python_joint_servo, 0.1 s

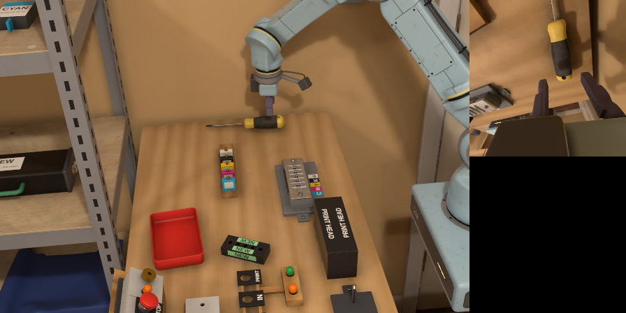R joints 43 37 8 96 -22 56 -37, 485 -328 930, 0 -1 -100, -17 -99 1, 48. Torso joints 496. Base. Camera 592 1047 1755, -1 -82 -57, -100 5 -7
arm.servo_j([0.750, 0.638, 0.139, 1.674, -0.382, 0.977, -0.650])
arm.gripper.move(0.048)
torso.move(0.496)
base.move(0.000, 0.000, 0.000)

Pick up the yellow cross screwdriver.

arm.servo_j([0.752, 0.648, 0.139, 1.675, -0.381, 0.965, -0.651])
